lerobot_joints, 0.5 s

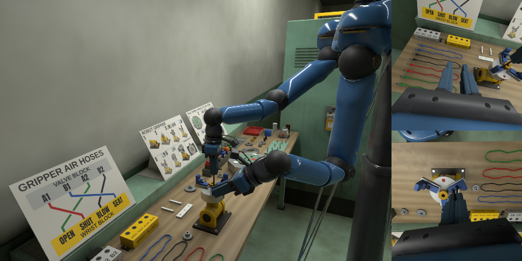R joints -43 57 35 0 -91 46, 547 223 1073, -1 0 -100, 4 100 0, 4. L joints 45 -2 116 43 -79 130, 493 419 1099, 81 -14 -57, -17 -98 0, 20. Torso joints 832. Base. Camera 347 1181 1542, 26 -92 -29, -96 -27 -3
{"right_j1.pos": -43.1, "right_j2.pos": 56.6, "right_j3.pos": 34.6, "right_j4.pos": 0.3, "right_j5.pos": -91.4, "right_j6.pos": 45.5, "right_grip.pos": 5, "left_j1.pos": 45.3, "left_j2.pos": -1.8, "left_j3.pos": 115.8, "left_j4.pos": 43.4, "left_j5.pos": -78.8, "left_j6.pos": 130.1, "left_grip.pos": 21, "t1.pos": 832.0, "forward.pos": 0.0, "left.pos": 0.0, "turn_left.pos": 0.0}

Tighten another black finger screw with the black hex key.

{"right_j1.pos": -43.0, "right_j2.pos": 57.0, "right_j3.pos": 33.8, "right_j4.pos": 0.0, "right_j5.pos": -91.2, "right_j6.pos": -21.8, "right_grip.pos": 0, "left_j1.pos": 45.3, "left_j2.pos": -1.8, "left_j3.pos": 115.8, "left_j4.pos": 43.4, "left_j5.pos": -78.8, "left_j6.pos": 130.1, "left_grip.pos": 21, "t1.pos": 832.0, "forward.pos": 0.0, "left.pos": -0.1, "turn_left.pos": 0.0}
